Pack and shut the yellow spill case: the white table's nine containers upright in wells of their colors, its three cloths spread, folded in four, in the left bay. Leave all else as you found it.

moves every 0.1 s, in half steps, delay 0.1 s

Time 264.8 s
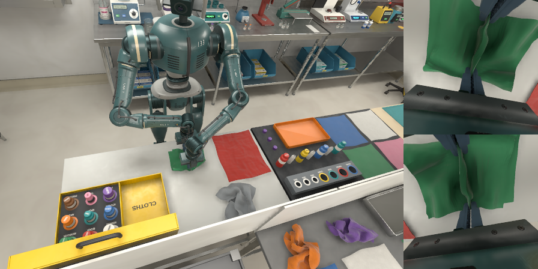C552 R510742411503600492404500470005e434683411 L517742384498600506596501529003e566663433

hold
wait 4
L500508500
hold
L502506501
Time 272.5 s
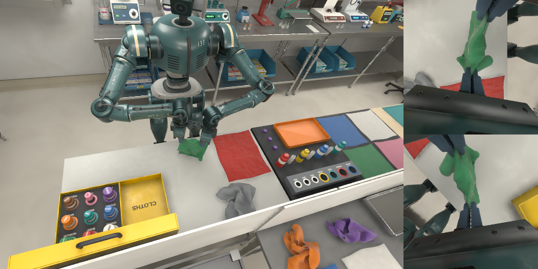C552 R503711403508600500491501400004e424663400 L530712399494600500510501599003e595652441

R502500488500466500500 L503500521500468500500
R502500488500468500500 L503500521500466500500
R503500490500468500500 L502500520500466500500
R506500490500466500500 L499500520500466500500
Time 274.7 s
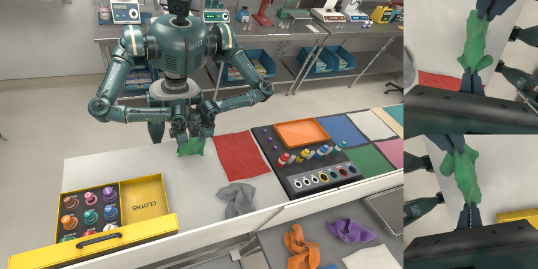C552 R502711398507600503533501406004e423660397 L528712406494600497468500595003e596655444

B502476499
B502472499
B501469500
B502467500
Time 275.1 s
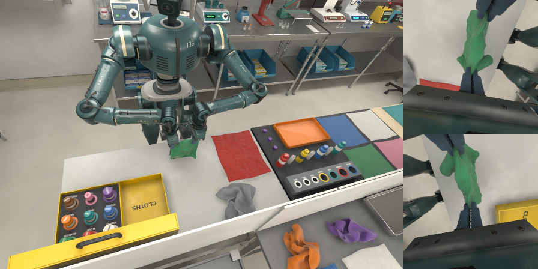C552 R490711393507600503533501406004e413660393 L516712401494600498468500595003e586655440

B502466499
B502464499
B502463499
B503462499
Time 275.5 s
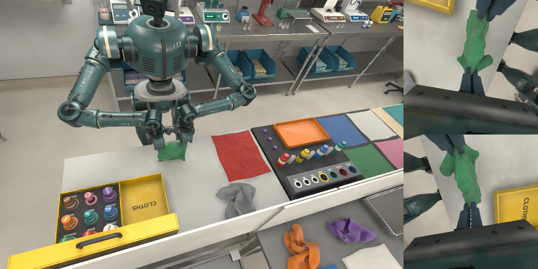C552 R476711388507600503533501405004e399660389 L502712396494600498468500595003e572655435

B503462499
B503462500
B502464500
B502466499
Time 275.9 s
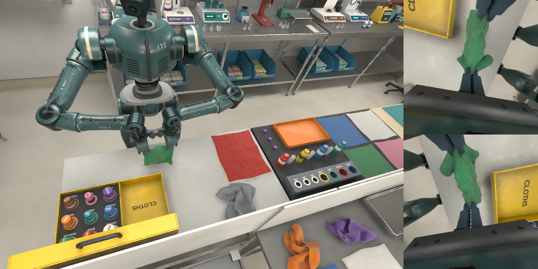C552 R460711382507600503532501405004e383660383 L486712390494600498468500595003e557655429

L502500501 B502468499
B502470499
B502473499
B501476500
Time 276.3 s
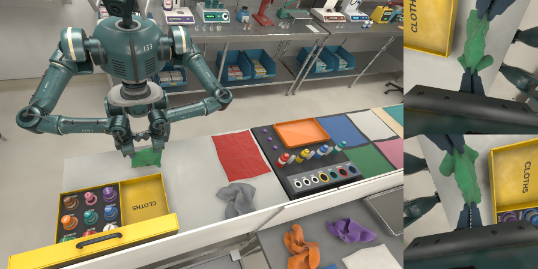C552 R448711378507600503532501405004e370660378 L475712386494600498468500595003e543655424

B501480500
B501484500
B501488499
B500492500
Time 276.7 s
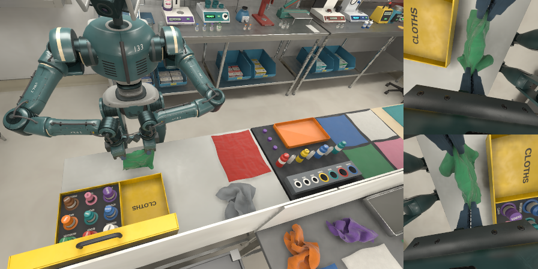C552 R439711375508600503532501405004e361660375 L465712382494600498468500595003e535655420

hold
hold
hold
hold
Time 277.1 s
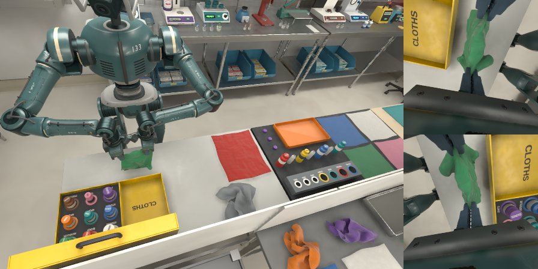C552 R438711374507600503532501405004e359660374 L464712382494600498468500595003e533655420

hold
hold
hold
hold
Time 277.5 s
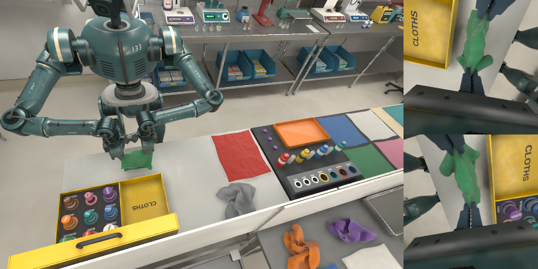C552 R438711374507600503532501405004e359660374 L464712382494600498468500595003e533655420

hold
hold
hold
hold
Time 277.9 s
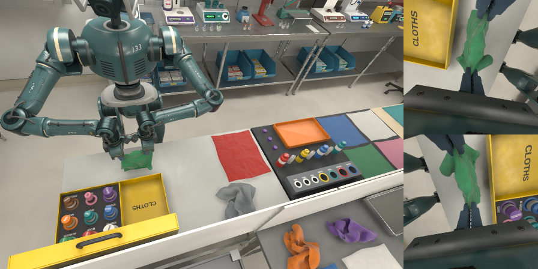C552 R438711374507600503532501405004e359660374 L464712382494600498468500595003e533655420

hold
hold
hold
hold
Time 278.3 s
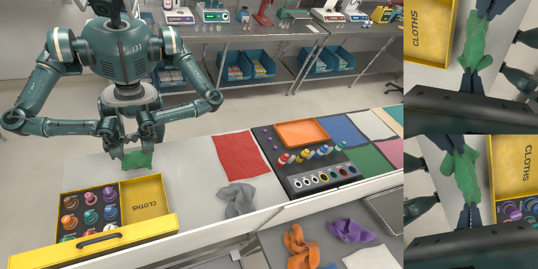C552 R438711374507600503532501405004e359660374 L464712382494600498468500595003e533655420

hold
hold
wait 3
R507506480 L507506480
R514514459 L514514459
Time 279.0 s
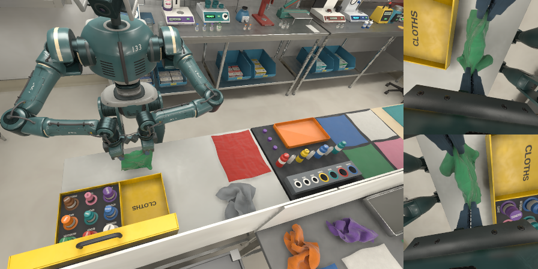C552 R438711374507600503532501405004e359660374 L464712382494600498468500595003e533655420

R516518450 L516518450
R516518450 L516518450
R517516452 L514516452
R516516453 L514516452
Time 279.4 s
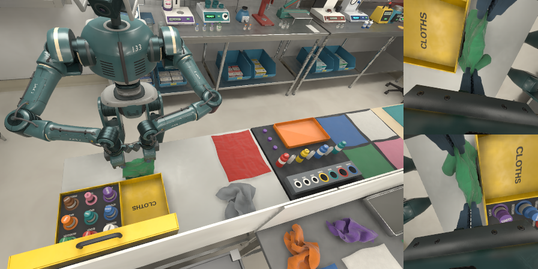C552 R441714366507600504532501405004e363660374 L467715374494600498468500595003e531656418

R516516453 L514516452
R515518455 L513518454
R513518454 L512518455
R512518455 L512518455
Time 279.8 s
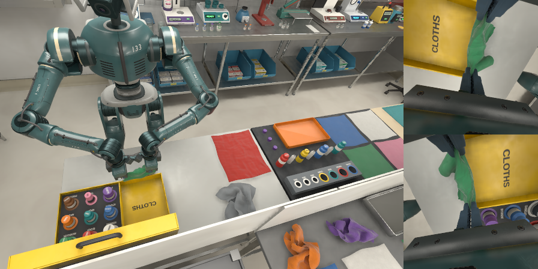C552 R445718354507600504532501405004e368661373 L471719362494600498468500595003e527657416

R513518456 L513518456
R514520459498500499500 L512520458497500500500
R512524461494500498500 L511522459494500498500
R511526462491500498500 L511524462491500498500
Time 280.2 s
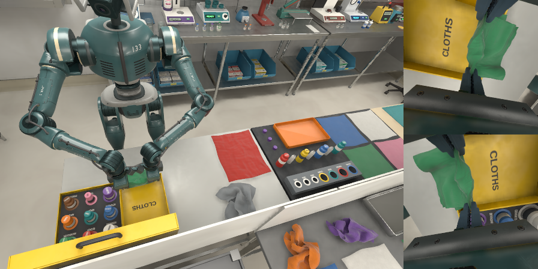C552 R447723345508600503532501405004e375661373 L473723353494600497469501595003e522658413

R511526465491500498500 L511524462491500498500
R511524465491500498500 L511526462493500499500
R511524465493500496500 L508524465493500499500
R510524467493500496500 L509522468491498498500
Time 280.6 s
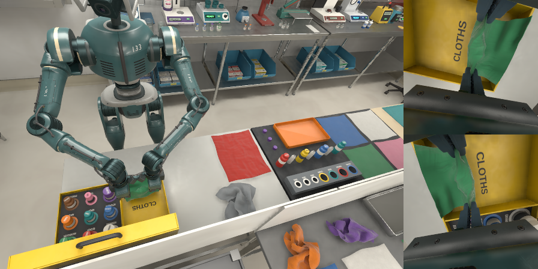C552 R450728337509600497532494405004e379663373 L476728344495600492469506595003e517659412

R510520469491500498500 L507520470491498498500
R509518471491500498500 L507518470491500498500
R510518472491500498500 L507518470491500498500
R508518472491500498500 L509518471491500498500
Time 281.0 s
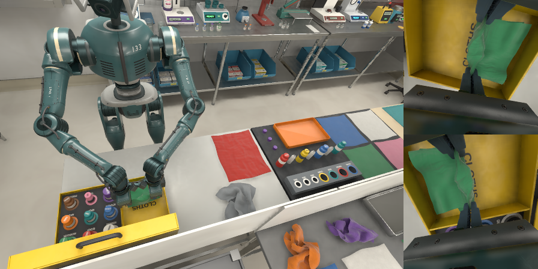C552 R452733330511599492532489406004e384664374 L478733338497599486469512594003e512661410

R508516475491498498500 L508516472491500498500
R508512475491500498500 L508512475493500496500
R507508477494500498500 L505508478493500496500
R507508477494500498500 L505508478491500498500
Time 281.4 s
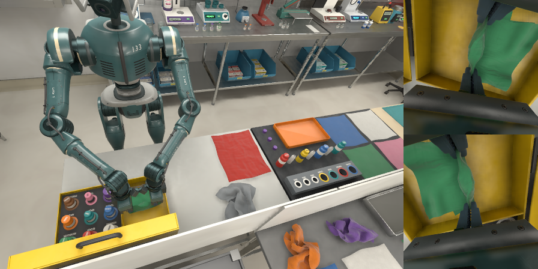C552 R454736324513598486532482407004e388665375 L480736332499598480469518593003e508662409

R507508477493500496500 L508508478493500499500
R507506480493500499500 L507508480494500498500
R503504487496500499500 L504506485
hold
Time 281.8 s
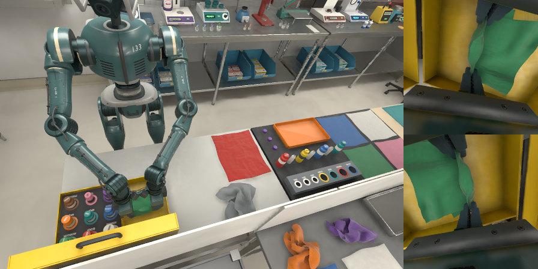C552 R455737319514597481531478408004e392665376 L481737327501597476469523592003e505662408

hold
hold
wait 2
R501504498
hold
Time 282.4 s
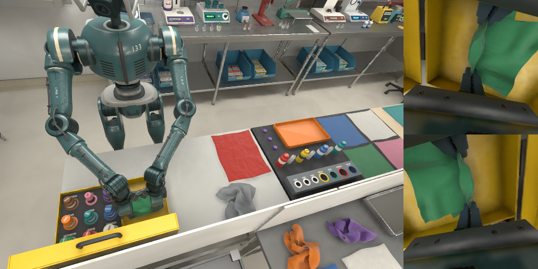C552 R455738319515597481531477408004e392665376 L481737327501597475470524592003e504662408

hold
hold
R501498498500500500510 L502502501500500500510
R501494498500500500516 L500498500500500500517
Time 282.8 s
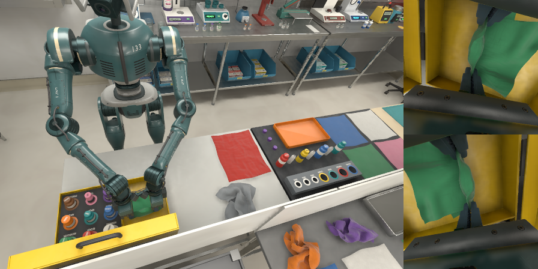C552 R455738319515597481531477408005e392665376 L481737327501597475470524592003e504662408

R501492496 L501496498
R502494494500500500507 L500492494500500503511
R502496491 L502494491499500502500
R503496490497500500500 L502496488
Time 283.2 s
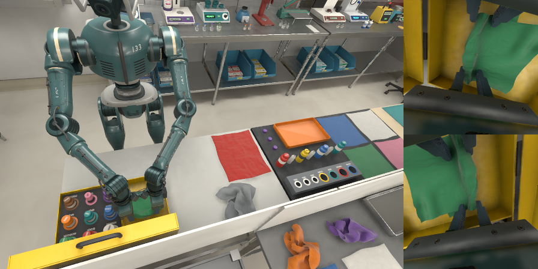C552 R456736318515597481532477408026e392664376 L481736326500597475469524592026e504662408

R504496485496500499500 L504498485496500499500
R506496481494500498500 L506496481493500496500
R507494480491500498500 L507494480491500498500
R507492480491500498500 L505490478491500498500
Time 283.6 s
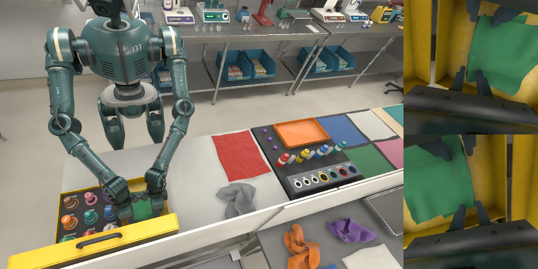C552 R457735314515596477531474409026e395664376 L483736322502596471470528591026e502661407

R507486480491500498500 L507486480491500498500
R506480481493500496500 L506482481494500498500e500482494
R503472487494500498500e492484491 L506474487496498499500e508480494
R501466490e491480489 L502464491496498499500
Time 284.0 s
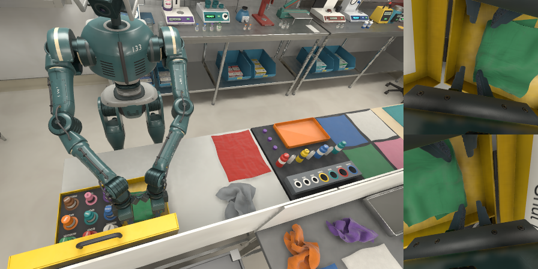C552 R458733311517595472531468410026e395663376 L484733319503594467470533590026e501660406

R499460502e480480486 L500460503498500499500
R498460509 L499460510
R496474507502500501500 L499474507
R499492504 L497490503502500501500
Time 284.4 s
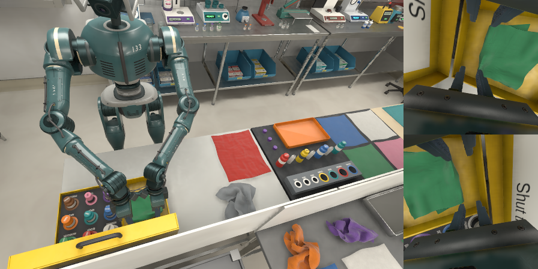C552 R458724311517594471531467411026e391658373 L484724319504594465470535589026e507656406

L499500502
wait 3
R500500500
R500498500
hold
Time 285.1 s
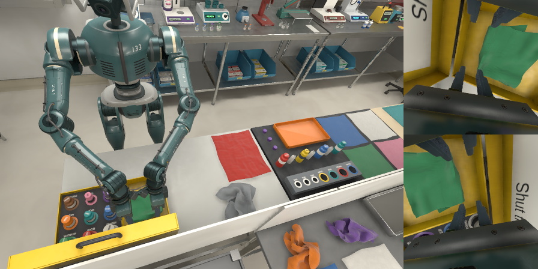C552 R458723311517594472531468411026e391658373 L484723319503594466470534589026e507655406

hold
hold
R500504506500502500474 L504496508501500498500
R500508513502502501500 L507490519504500498500
